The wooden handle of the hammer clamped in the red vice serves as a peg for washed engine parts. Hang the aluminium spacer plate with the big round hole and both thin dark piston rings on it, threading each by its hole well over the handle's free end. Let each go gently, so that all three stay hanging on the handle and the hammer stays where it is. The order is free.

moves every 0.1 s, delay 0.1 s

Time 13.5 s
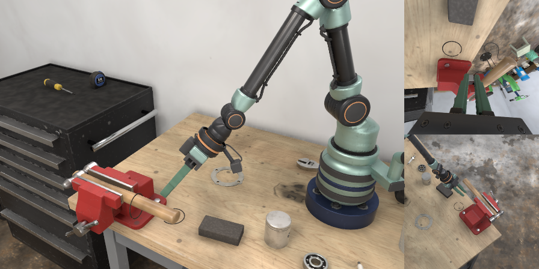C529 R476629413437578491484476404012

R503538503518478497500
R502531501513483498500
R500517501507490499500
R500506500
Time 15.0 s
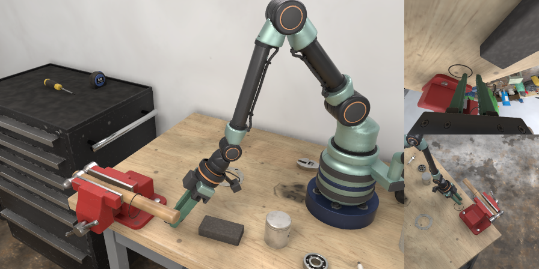C529 R479652415443582493513500401020

hold
hold
R500504500500500499480
hold
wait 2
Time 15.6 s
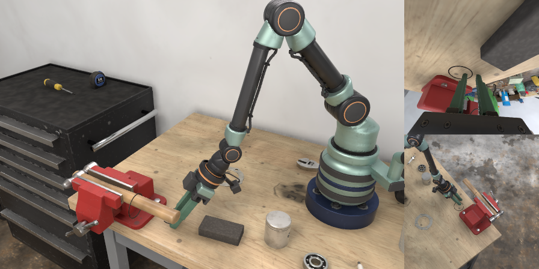C529 R479653415443582493513500401001

hold
hold
R501503499
R501499499
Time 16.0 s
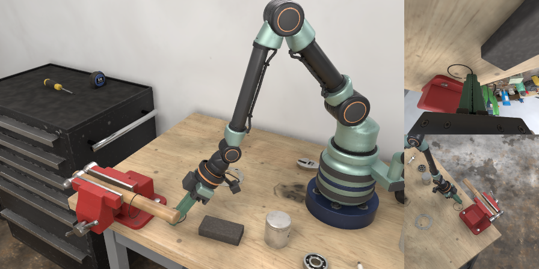C529 R478653415443582493513500401000

R502493499
R500482500
R500475500
R500482500
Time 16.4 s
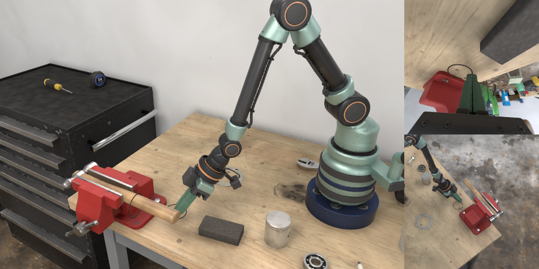C529 R479647415444582493513500401000

R500493500
hold
hold
R504491495506491501500
R508482491512480502500
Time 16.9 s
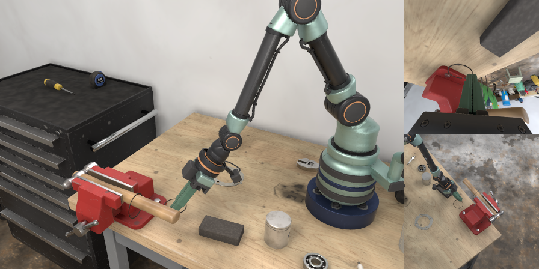C529 R479644414444582492518503402000

R511475488516473502500
R511474487517471502500
R512473486518470502500
R513474486518469503500
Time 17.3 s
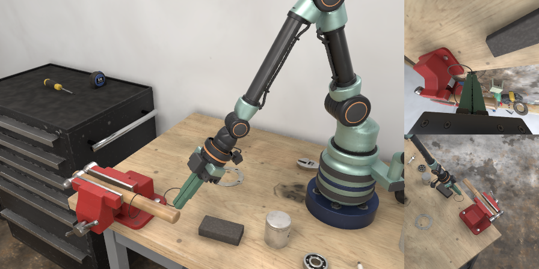C529 R483634410445583490550523416000

R513474485518469503500
R512475486517469503500
R513479485517469503500
R513484485516469504500
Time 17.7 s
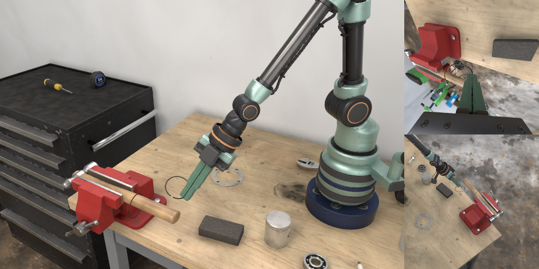C529 R488624404447584487578542454000

R514489484516469504500
R514494483516469504500
R515501482516469504500
R515506482515468505500
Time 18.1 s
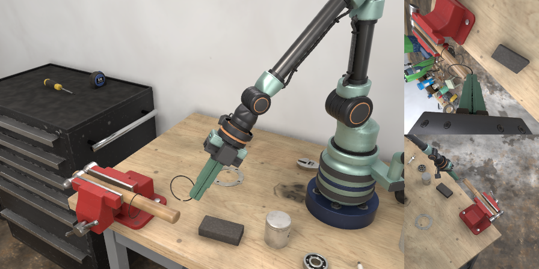C529 R495620397450585483585552510000

R515508482515468505500
R514510483515468505500
R510514486515469506500
R505519489515471506500
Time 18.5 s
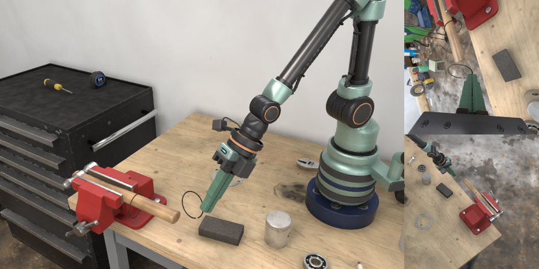C529 R500624391453586479566550557000

R498522496513477505500
R492521502509485504500
R493513503505493502500
R497505501
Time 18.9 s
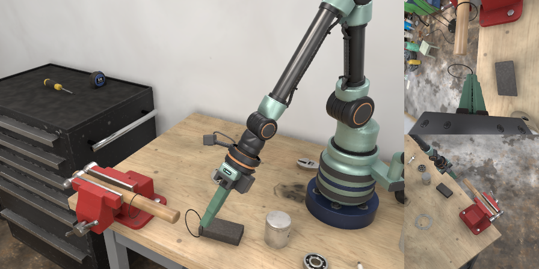C529 R498632390454586480548543576000

hold
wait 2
R492500505500501502500
R484500509500501504500
R480501511500502505500
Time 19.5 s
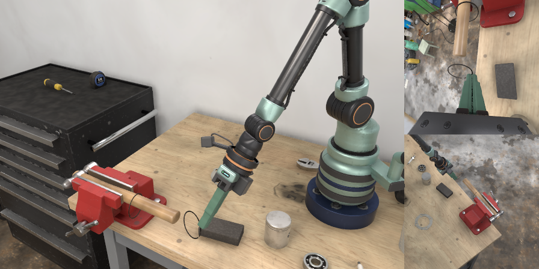C529 R497633391453586480547543577000

R480501512500502506500
R478501513499503506500
R476501514499503507500
R473500516500504508500
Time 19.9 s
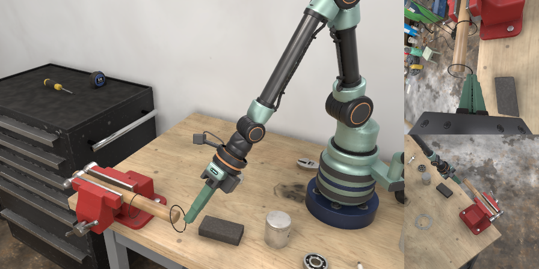C529 R487633396445581482546548575000

R472500517500504508500
R471500517500504508500
R473501517500504508500
R478503515500503507500
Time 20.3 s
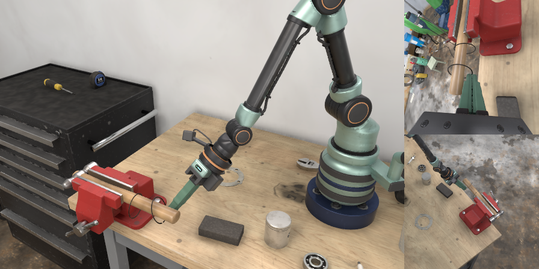C529 R476633403435575485544553573000

R485505512500503505500
R492504507
hold
hold
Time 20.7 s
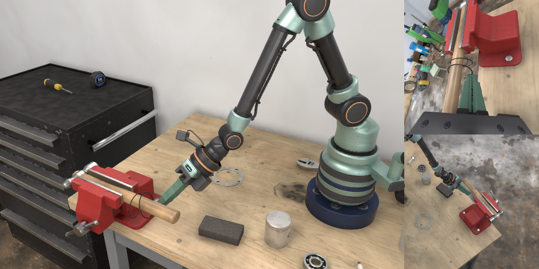C529 R470635407431571487543556571000

hold
R500500500500500500512
hold
hold
hold
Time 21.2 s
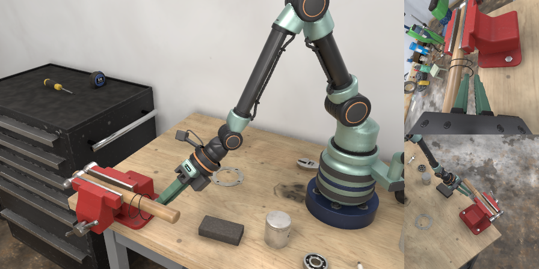C529 R470635407430571487543556571012

hold
hold
hold
R508493502501500495500
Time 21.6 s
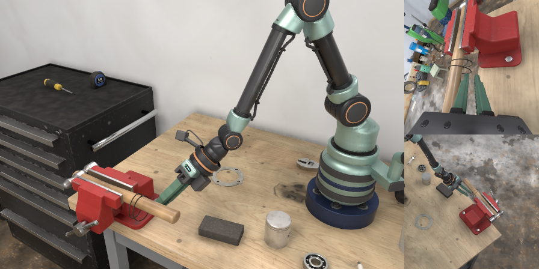C529 R470635407430571487543556571012

R516487503500502490500
R519485505496508487500
R518487507491515486500
R517492513488522485500
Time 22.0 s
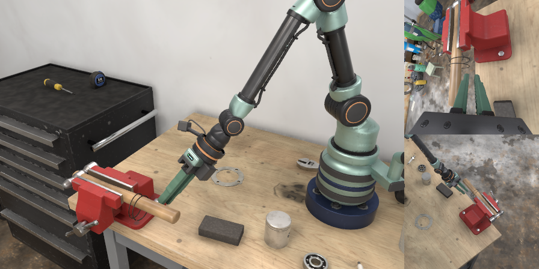C529 R477629409441580489559551562012

R518497519488526484500
R518502525490528483500
R518504528491529482500
R517505530492530482500
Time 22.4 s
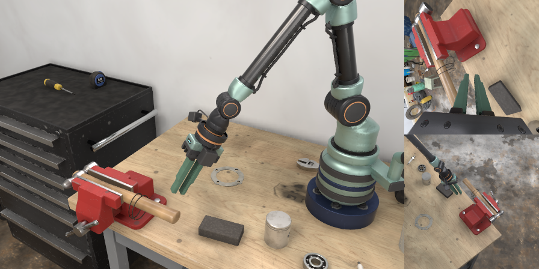C529 R484629416456590494585543530012

R517506531493530482500
R517507531494531483500
R517506531495530484500
R518506530496531484500
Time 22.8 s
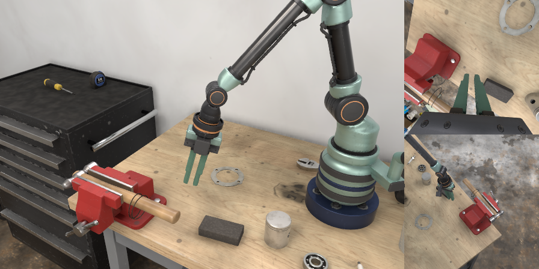C529 R493632429481598500596518480012

R518506530497531484500
R517506529498531484500
R517505528499531484500
R517504527499531484500
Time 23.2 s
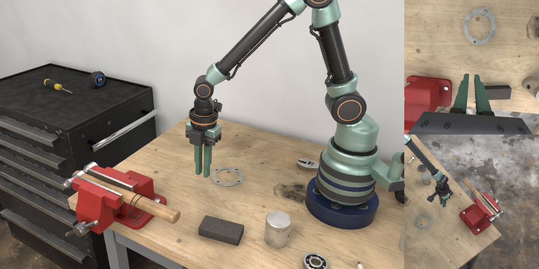C529 R500634441504600499580496440012

R517504526500531484500
R517504525501531484500
R516504524502531484500
R516504523502531484500
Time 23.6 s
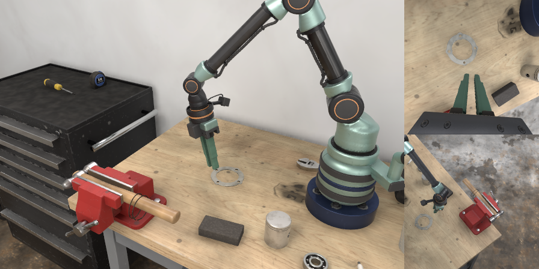C529 R508635452526596493542482411012

R516504522503531483500
R516503522503531483500
R515503522504530483500
R515503522504529482500
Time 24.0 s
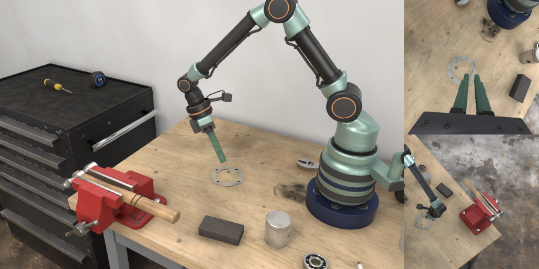C529 R515637462543588480495481402012

R515504522504528481500
R515506522504528480500
R514509522505527481500
R510515516504520485500
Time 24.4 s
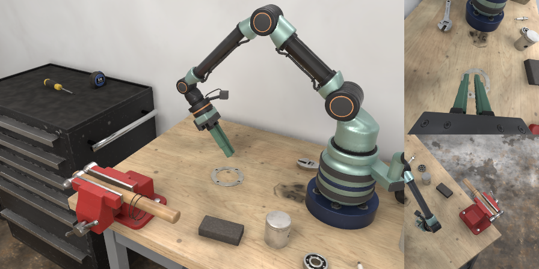C529 R521638471555577466457491410012

R506518509502512490500
R503513503501505495500
R500505501
hold
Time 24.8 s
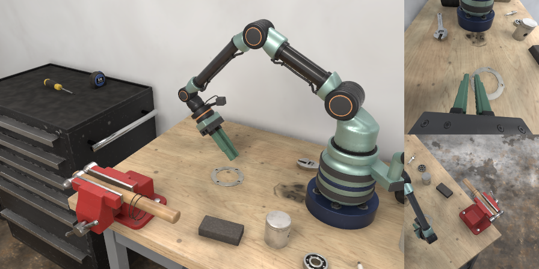C529 R523644474558570459443500418012

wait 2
R497510496500499500524
R495519494500497500500
R496520495
R499514498
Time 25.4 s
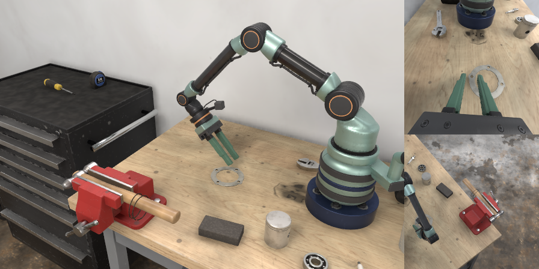C529 R522649473559570461445500417036

R500509500
R499506501
R500504501
hold
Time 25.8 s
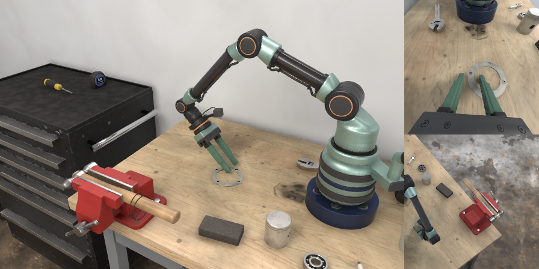C529 R522652473559570461445500416036

R500502500
hold
R500502499501500501464
R500502499
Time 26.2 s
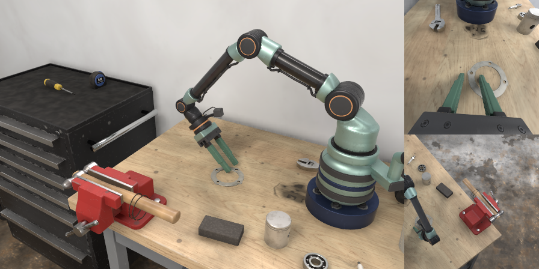C529 R522652473559570461445500417036

hold
hold
hold
hold
R500501499
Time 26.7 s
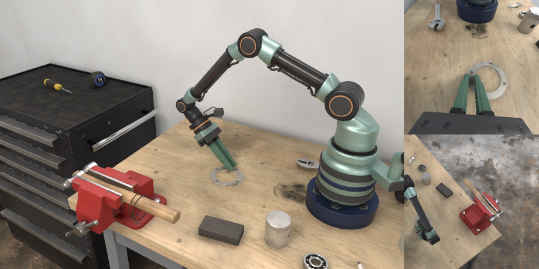C529 R522652473559571461445500417013

R500497499
R500491499
R500481499
R501475500
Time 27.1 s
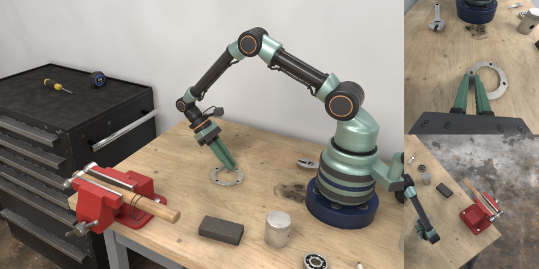C529 R522650473559571462445500416013

R501482500
hold
R500499500
hold
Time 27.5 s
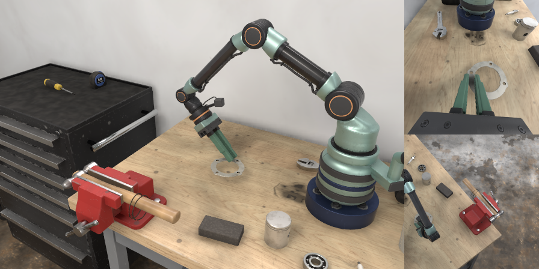C529 R522644473559571461445500417013

R499499497501500500500
R497495484507499504500
R495489468513497510500
R493485457517496515500
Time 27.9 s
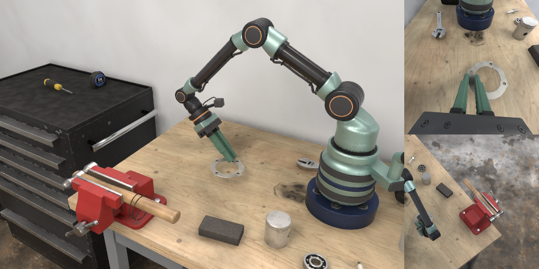C529 R521643468556576467446504416012

R492483454517497517500
R491483453514497519500
R491483453512497520500
R491485451509497522500
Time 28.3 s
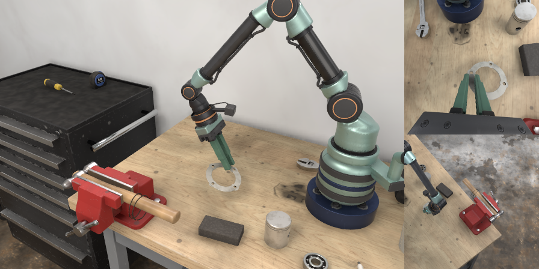C529 R517636448536593491449511415012

R490488451506497523500
R489492450503498524500
R488495448500499526500
R488498445496500526500
